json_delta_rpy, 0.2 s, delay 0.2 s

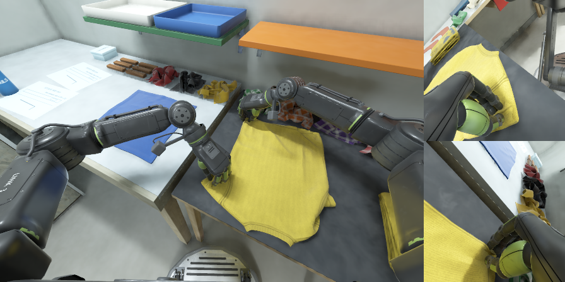R 626 -136 16, 21 -3 -98, 42 91 6, 8, tips 14 35 124, 21 57 126, 4 58 125, -13 57 122, -28 59 109. L 340 2 18, -2 -3 -100, 61 79 -4, 4, tips 15 -36 125, 21 -55 126, 4 -54 126, -13 -55 122, -28 -57 110. Base. Camera 100 1 473, 66 1 -75, 2 -100 0

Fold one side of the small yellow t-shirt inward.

{"right": {"position": {"x": -0.4, "y": -0.6, "z": -0.1}, "grip": 0.00, "thumb": {"thumb_x": -0.2, "thumb_y": 2.7, "thumb_z": 0.1}, "index": {"index_x": 0.0, "index_y": -3.7, "index_z": -0.8}, "middle": {"middle_x": 0.0, "middle_y": -2.7, "middle_z": 0.1}, "ring": {"ring_x": 0.0, "ring_y": -4.2, "ring_z": 0.1}, "little": {"little_x": -0.1, "little_y": -3.2, "little_z": 0.0}}, "left": {"position": {"x": 2.0, "y": 1.4, "z": -0.1}, "grip": 0.00, "thumb": {"thumb_x": 0.1, "thumb_y": -1.1, "thumb_z": 0.0}, "index": {"index_x": 0.1, "index_y": 0.5, "index_z": -1.0}, "middle": {"middle_x": 0.0, "middle_y": 1.6, "middle_z": -1.0}, "ring": {"ring_x": 0.0, "ring_y": 2.0, "ring_z": 0.0}, "little": {"little_x": -0.1, "little_y": 2.0, "little_z": 0.0}}}
